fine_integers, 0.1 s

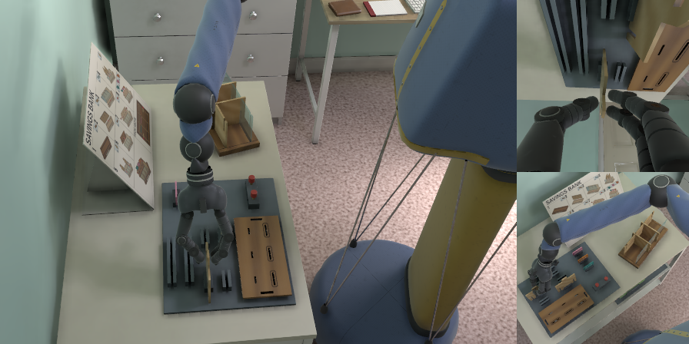R 600 440 924, -16 47 -87, -97 -24 5, 14, tips 0 -19 176, 15 18 178, -15 17 178. Camera 466 1281 2110, 3 -69 -73, -99 -10 6
59966,43954,92418,-21912,17353,6255,1378,0,-1888,17615,1517,1778,17782,-1517,1702,17821

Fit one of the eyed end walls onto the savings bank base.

59891,44002,91317,-21896,17348,6253,1340,0,-1830,17622,1517,1787,17777,-1517,1647,17770
